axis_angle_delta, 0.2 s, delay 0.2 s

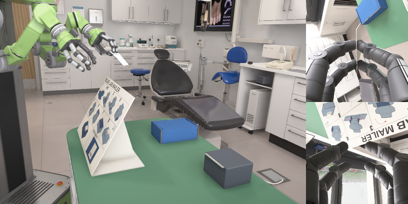R 580 -214 1092, 70 0 -71, 0 100 0, 25, tips 19 -20 147, 18 20 147, -18 20 147, -18 -20 147. L 556 77 1121, 81 0 -59, -59 0 -81, 0, tips 18 4 146, 18 -7 146, -18 -5 146, -18 6 146. Base. Camera 1072 -1057 1216, -25 93 -27, 96 27 3

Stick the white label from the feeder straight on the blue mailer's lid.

right position: 0.0 -0.5 -0.1; rotation: 0.44 0.90 0.05 0.2; gripper: 2.5; thumb: 0.0 0.0 0.0; index: 0.0 0.0 0.0; middle: 0.0 0.0 0.0; ring: 0.0 -0.1 0.0
left position: 0.1 -0.4 0.0; rotation: 0.98 0.21 0.05 0.2; thumb: 0.0 -0.9 -0.5; index: 0.0 1.4 -0.7; middle: 0.0 1.7 -0.8; ring: 0.0 -1.4 -0.7
base: 0.7 1.6 -1.2
